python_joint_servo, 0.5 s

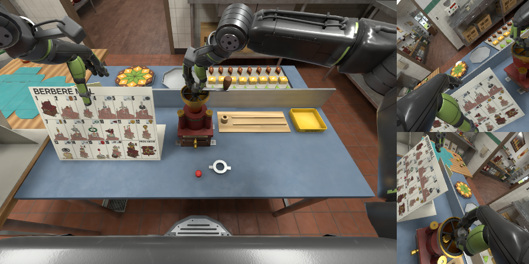R joints 102 26 -95 96 81 -57 33, 519 12 282, 1 0 -100, 74 68 1, 19, tips 15 28 124, 25 61 125, 6 63 125, -10 41 56, -22 41 52. L joints 105 70 -82 123 77 -84 53, 443 275 342, 0 0 -100, -100 0 0, 96, tips 15 12 123, 21 -106 124, 4 -106 125, -13 -107 122, -28 -104 102. Torso joints 458. Base. Head 0 54. Camera 97 2 616, 58 0 -81, 0 -100 0
right.servo_j([1.785, 0.452, -1.655, 1.679, 1.420, -0.992, 0.580])
right.gripper.move(0.019)
right.move_thumb(0.015, 0.028, 0.124)
right.move_index(0.025, 0.061, 0.125)
right.move_middle(0.006, 0.063, 0.125)
right.move_ring(-0.010, 0.041, 0.056)
right.move_little(-0.022, 0.041, 0.052)
left.servo_j([1.841, 1.217, -1.426, 2.144, 1.348, -1.467, 0.930])
left.gripper.move(0.096)
left.move_thumb(0.015, 0.012, 0.123)
left.move_index(0.021, -0.106, 0.124)
left.move_middle(0.004, -0.106, 0.125)
left.move_ring(-0.013, -0.107, 0.122)
left.move_little(-0.028, -0.104, 0.102)
torso.move(0.458)
base.move(0.000, 0.000, 0.000)
head.move(0.002, 0.949)

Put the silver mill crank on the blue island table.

right.servo_j([1.860, 0.442, -1.619, 1.641, 1.516, -1.050, 0.534])
right.gripper.move(0.004)
right.move_thumb(0.018, 0.059, 0.112)
right.move_index(0.021, 0.046, 0.119)
right.move_middle(0.006, 0.049, 0.119)
right.move_ring(-0.010, 0.043, 0.056)
right.move_little(-0.021, 0.042, 0.051)
left.servo_j([1.841, 1.218, -1.425, 2.144, 1.349, -1.468, 0.929])
